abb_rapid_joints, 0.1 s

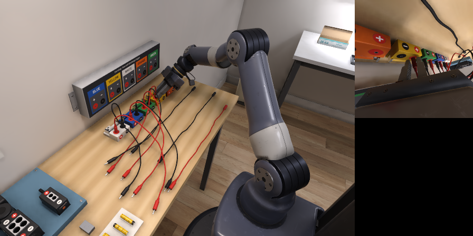R joints 35 51 63 47 74 -108, 606 -191 48, 39 59 -71, -83 56 0, 17. Torso joints 361. Base. Camera 146 486 625, 35 -67 -66, -86 -51 7
MoveAbsJ [35.1,51.0,62.8,47.4,74.3,-108.2], vmax, fine, tool0;
g_MoveTo 17.4;
Set_torso [361.2];
Set_base [0.0,0.0,0.0];

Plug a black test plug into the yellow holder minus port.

MoveAbsJ [35.7,50.2,62.2,46.5,75.5,-107.4], vmax, fine, tool0;
g_MoveTo 25.6;
